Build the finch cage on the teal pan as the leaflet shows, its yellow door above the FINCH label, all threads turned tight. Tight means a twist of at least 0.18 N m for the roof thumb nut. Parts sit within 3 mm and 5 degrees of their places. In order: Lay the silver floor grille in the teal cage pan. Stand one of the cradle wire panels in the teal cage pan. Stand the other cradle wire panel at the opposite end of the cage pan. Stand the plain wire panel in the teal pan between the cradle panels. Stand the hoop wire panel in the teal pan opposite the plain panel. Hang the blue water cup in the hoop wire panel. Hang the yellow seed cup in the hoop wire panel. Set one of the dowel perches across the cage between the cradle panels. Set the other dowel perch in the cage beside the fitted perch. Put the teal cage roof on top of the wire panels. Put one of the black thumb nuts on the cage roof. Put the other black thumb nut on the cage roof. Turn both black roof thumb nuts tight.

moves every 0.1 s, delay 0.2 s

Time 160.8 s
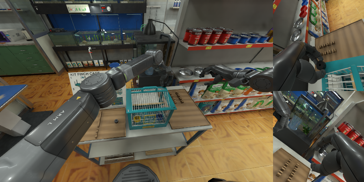C544 R597578355488588545478453586034t515523625i523571626m507572625r490540566l479539560e635555240 L546597368501600498409500459022t516472624i524434625m506436625r490457556l478458551e467554307 E495543

Li500501500
Lr500500501
Li499500500m500499500r500501502l500500503
hold
L499499499r500500502l500501501
Lr500500502l500501501
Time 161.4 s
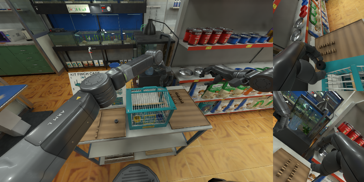C544 R597578356488588545478453586034t515523625i523571626m507572625r490540566l479539560e635555240 L546597368500600498409500459026t515474624i524433625m506434625r490458557l478458553e467554308 E495543

hold
R498498499500499500500 L499497498r500500502
R496499500500496499500 L499489498501500500500r500501501l501500501
R494499501500493498500 L497481498502499500500r500501501l501501502
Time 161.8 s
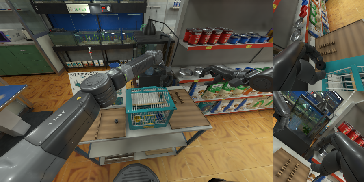C544 R597578356488588545478453586034t515523625i523571626m507572625r490540566l479539560e635555240 L547597368500600498409500459026t515474624i523433625m506433625r490458559l478459554e467554307 E495543

R491499501499488496500 L487477497502498500500m501499500r500502503l501502503e481486504
R488499502499485495500 L475479496502496499500i500499500r500502503e464482508
R485498503499483495500 L460487495502495497500r500501503l501501503e444488509
R485499503499482495500 L448496494502493496500r500500502e434500507
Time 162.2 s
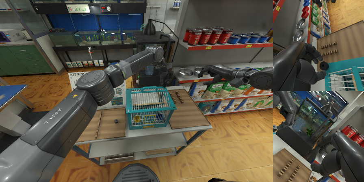C544 R594578356486589542465455582034t515523625i523571626m507572625r490540566l479539560e634555244 L543590368500600501410501457026t516474624i523433625m506433625r490460562l478461556e458549310 E495543

R486498504499482495500 L444499493502493496500r500500502e434503501
R486501503499482495500 L444501492502493496500r500500502l500500501
R487499503499482495500 L446500492502493496500
R488498503499482495500 L446499492502493497500
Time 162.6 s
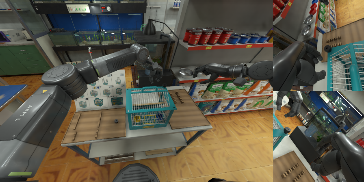C544 R588578358482592536439461569034t515523625i523571626m507572625r490540566l479539560e634554252 L520588366506600505416508447027t515474624i524432625m507432625r490460565l479461559e430548310 E495543

R487499503499482495500 L445500493502493497500e448501483
R486500503499482495500 L445501494502493497500
R486499503499482495500e491494525 L444501493502492497500
R486499503499482495500e490493526 L445503491502492497500t500503500i500497500m500497500
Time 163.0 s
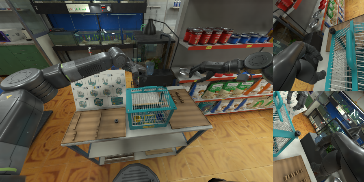C544 R583579360480593529421467551034t515523625i523571626m507572625r490540566l479539560e632553262 L498588364510599509422514439027t515474624i524432625m507432625r490460566l479461559e407550303 E495543

R486499503499482495500 L450510487501491497500m500496500
R487500503498482495500 L455520482499488499500t500503500m500497500
R487499504498482495500 L466529477498486501500
R487499504499482495500 L477537473496486502500
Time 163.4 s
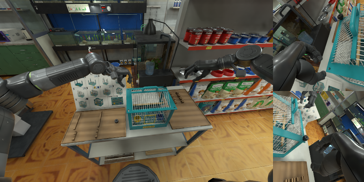C544 R578579361479595522408474528034t515523625i523571626m507572625r490540566l479539560e628551273 L477593359513598513433518428033t515477624i524429625m507429625r490460566l479461559e389553291 E495543

R487500504499482495500 L485542471495486503500
R486500503499483495500 L489543471495485503500
R486499503499482495500 L490544470495485503500e496517494
R486499503499482495500 L489543470494485503500
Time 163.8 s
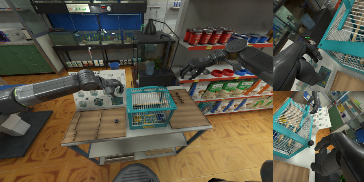C544 R574579363481597515402480506034t515523625i523571626m507572625r490540566l479539560e621549285 L469608349507599510447512416034t515477624i524429625m507429625r490460566l479461559e383560285 E495543

R485499503499482495500 L489543472495485503500
R485499503498482494500 L491545473495486503500
R486499503498482494500e472490524 L493543480496490502500
R486499504499483495500 L495538487498494501500
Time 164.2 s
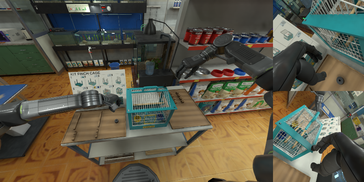C544 R568579365485598509403487480034t515523625i523571626m507572625r490540566l479539560e611547296 L465627337502600503466504406034t515477624i524429625m507429625r490460566l479461559e382569283 E495543

R486499504499482495500 L497530493499497501500
R486500503499482494500 L499520497
R486500503499482494500 L500509499e501502501
R485500503499483495500
